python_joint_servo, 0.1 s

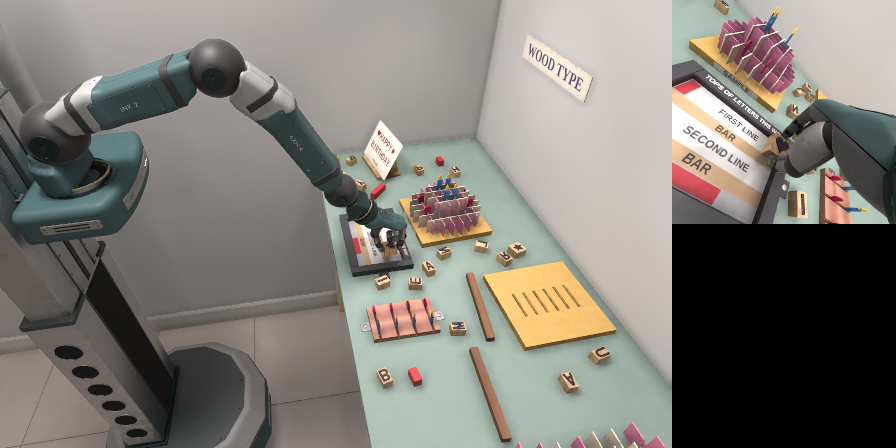R joints 3 67 83 -9 -1, 711 -23 50, 3 -1 -100, 100 -4 3, 15, tips 15 26 124, 15 67 125, 6 45 63. Torso joints 817. Base. Camera 508 -790 824, 7 75 -66, 99 -14 -5
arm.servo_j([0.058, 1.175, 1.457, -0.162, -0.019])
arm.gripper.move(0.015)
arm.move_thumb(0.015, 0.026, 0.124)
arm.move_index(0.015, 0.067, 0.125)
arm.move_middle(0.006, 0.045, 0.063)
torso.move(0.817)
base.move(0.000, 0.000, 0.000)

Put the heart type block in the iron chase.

arm.servo_j([0.064, 1.214, 1.429, -0.169, -0.013])
arm.gripper.move(0.000)
arm.move_thumb(0.017, 0.043, 0.120)
arm.move_index(0.018, 0.051, 0.120)
arm.move_middle(0.006, 0.045, 0.064)
